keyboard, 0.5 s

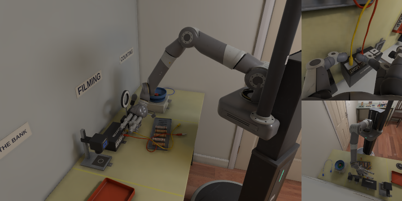R -122 797 1039, -36 79 -50, -24 -59 -77, 22, tips 0 -24 158, 30 125 157, 0 22 160, -30 122 160. Base. Camera 834, -1 49 87, 100 1 0

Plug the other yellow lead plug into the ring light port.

> d16 r23 w16 i1 e4 l1 z6 thumb 0 -2 0 middle 0 1 0 ring 0 -1 1
